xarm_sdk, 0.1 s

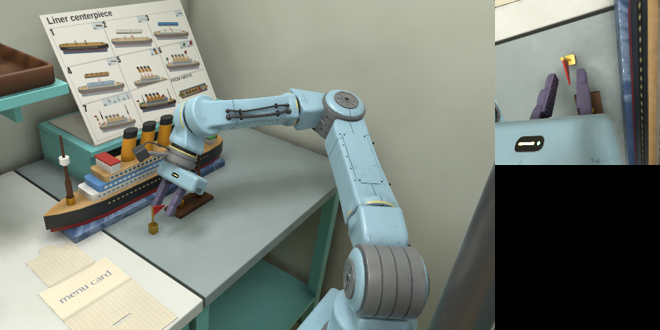R 511 85 52, 2 58 -82, 100 -3 0, 30. Camera -53 577 571, 50 -71 -49, -79 -61 6
arm.set_servo_cartesian([510.7, 85.2, 52.4, 179.8, -35.2, 88.5])
arm.set_gripper_position(351)

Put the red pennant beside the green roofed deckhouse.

arm.set_servo_cartesian([512.0, 96.2, 37.4, 179.7, -35.4, 88.7])
